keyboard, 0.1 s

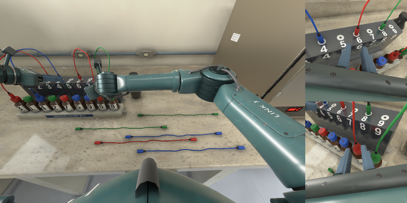R -249 272 388, -57 53 62, 73 -1 68, 23. L -460 242 444, 41 51 76, 88 1 -48, 23. Base. Camera 457, 0 66 75, 100 0 0

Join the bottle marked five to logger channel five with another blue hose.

R> d6 r5 s5 k1 l1 L> a9 r1 s23 k1 e1 j1
